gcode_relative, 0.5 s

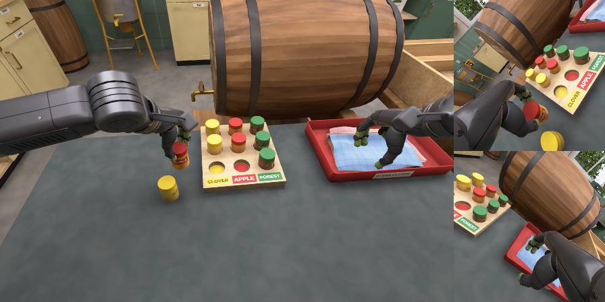R 435 -341 152, -1 0 -100, 100 9 -1, 52, tips 14 13 124, 24 79 125, 7 80 125, -10 41 66, -22 40 59. L 492 90 126, 0 0 -100, -94 34 0, 36, tips 15 -20 124, 23 -71 126, 6 -71 126, -10 -43 56, -22 -42 51. Base. Head -3 42. Camera 118 -6 512, 68 -4 -73, -5 -100 0

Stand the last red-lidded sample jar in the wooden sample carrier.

T1 G91 G1 X0.2 Y-0.4 Z-0.2 A0.0 B0.0 C0.0 S52.1
T2 G91 G1 X10.0 Y-76.1 Z-0.6 A0.0 B0.0 C0.0 S21.6
